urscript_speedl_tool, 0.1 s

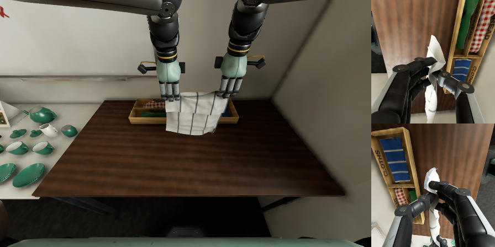R 149 259 419, 0 99 13, 1 13 -99, 0, tips 0 -3 142, 23 1 144, 0 13 148, -23 2 144. L -55 276 421, 0 99 14, 0 -14 99, 3, tips 0 7 143, 23 -6 145, 0 -13 147, -23 -6 145. Base. Head 0 46. Camera 616, 0 72 69, 100 0 0

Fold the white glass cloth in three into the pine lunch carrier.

speedl(in_tool([0.000, 0.000, 0.000, 0.00, 0.00, 0.00]), a=5) # right
rq_move(255) # right
set_thumb([0.000, 0.000, 0.000]) # right
set_index([0.000, 0.000, 0.000]) # right
set_middle([0.000, 0.000, 0.000]) # right
set_ring([0.000, 0.000, 0.000]) # right
speedl(in_tool([0.000, 0.000, 0.000, 0.00, 0.00, 0.00]), a=5) # left
rq_move(255) # left
set_thumb([0.000, 0.000, 0.000]) # left
set_index([0.000, 0.000, 0.000]) # left
set_middle([0.000, 0.000, 0.000]) # left
set_ring([0.000, 0.000, 0.000]) # left
set_base([0.000, 0.000, 0.00])
set_head([0.00, 0.00])
